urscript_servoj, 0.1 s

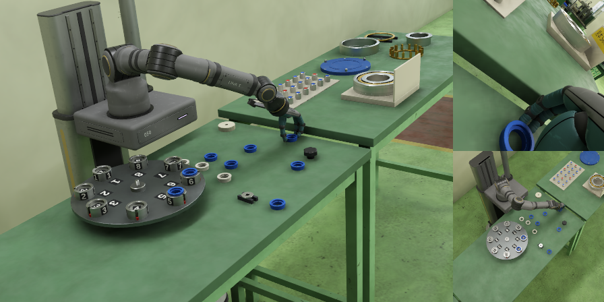R joints 20 76 63 92 -62 26 -21, 473 289 16, 0 1 -100, 25 97 1, 36, tips 13 14 104, 20 63 105, 6 62 105. Torso joints 589. Base. Camera 1504 -1183 783, -61 68 -41, 77 63 -9
servoj([0.3522, 1.3339, 1.0929, 1.6104, -1.0746, 0.4613, -0.3640])
rq_move(141)
set_thumb([0.013, 0.014, 0.104])
set_index([0.020, 0.063, 0.105])
set_middle([0.006, 0.062, 0.105])
set_torso([0.589])
set_base([0.000, 0.000, 0.0000])

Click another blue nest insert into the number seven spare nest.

servoj([0.3503, 1.3113, 1.1024, 1.6147, -1.0655, 0.4801, -0.3541])
rq_move(189)
set_thumb([0.013, 0.022, 0.103])
set_index([0.019, 0.057, 0.104])
set_middle([0.006, 0.057, 0.104])
set_base([0.000, 0.000, -0.0001])
